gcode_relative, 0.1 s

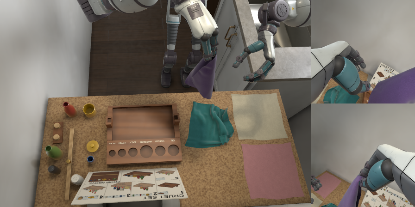R 768 -102 594, 24 36 -90, 93 18 32, 0, tips 18 46 153, 30 60 154, 6 62 154. L 731 68 426, 43 -76 -48, -87 -49 -1, 42, tips 22 -27 153, 30 -90 155, 6 -89 155. Base. Camera 1214 -303 1214, -40 4 -91, 3 100 3

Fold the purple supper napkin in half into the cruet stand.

T1 G91 G1 X0.3 Y-1.5 Z-0.1 A-1.9 B-1.9 C2.6 S0.0
